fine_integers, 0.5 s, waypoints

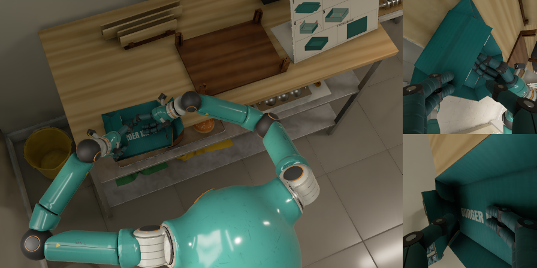R 533 119 40, 19 75 -63, -14 -62 -77, 50, tips 0 -34 146, 12 33 147, -12 33 147. L 474 187 109, 34 -55 -76, 39 -66 64, 50, tips 0 34 146, 12 -34 147, -12 -33 146. Base. Camera -224 311 1642, 37 -22 -90, -39 -92 7
53316,11850,4049,-22467,2567,-1389,4984,0,-3368,14561,1152,3349,14678,-1151,3302,14686,47373,18703,10851,23706,6475,2515,4992,0,3391,14556,1152,-3356,14685,-1151,-3266,14588,0,0,0

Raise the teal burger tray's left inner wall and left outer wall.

53266,11667,3399,-22475,2625,-1320,5783,0,-3391,14564,1151,3940,14763,-1152,4156,14767,47477,18507,10689,23675,6477,2503,4876,0,3410,14558,1151,-3320,14680,-1152,-3037,14676,-6,7,0
